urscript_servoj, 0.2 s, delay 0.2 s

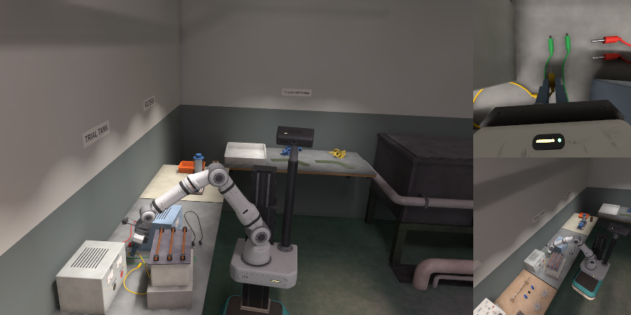R joints 66 29 95 -6 36 16, 303 -580 55, 8 -34 -94, -98 -22 0, 11. Torso joints 338. Base. Camera 1695 118 1048, -94 -14 -31, -16 99 4
servoj([1.1500, 0.5008, 1.6664, -0.1116, 0.6307, 0.2796])
rq_move(229)
set_torso([0.338])
set_base([0.000, 0.000, 0.0000])

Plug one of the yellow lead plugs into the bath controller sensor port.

servoj([1.1863, 0.2845, 1.7230, -0.0219, 0.7815, 0.0639])
rq_move(255)
set_base([0.000, 0.000, 0.0001])
